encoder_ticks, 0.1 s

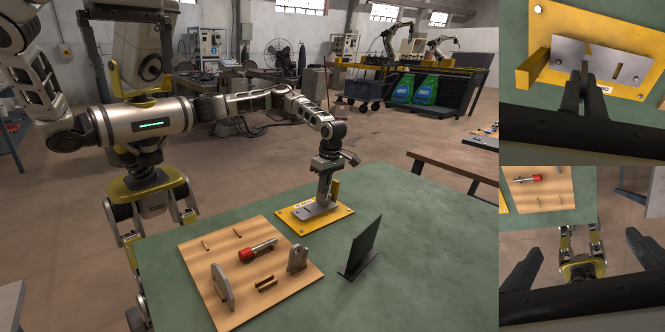R joints 153 10 -120 55 -32 115 -138, 391 -98 491, 0 0 -100, 0 -100 0, 110. L joints 111 61 -121 80 102 -79 7, 482 423 90, 1 0 -100, -13 -99 0, 8. Torso joints 389. Base. Camera 891 -241 534, -70 57 -44, 63 78 2
3787,2165,684,2677,1688,3357,472,110,3307,2747,668,2954,3212,1151,2127,8,389,0,0,2048

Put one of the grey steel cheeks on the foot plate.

3787,2166,684,2678,1688,3357,473,110,3308,2748,668,2959,3209,1151,2131,0,389,0,0,2048
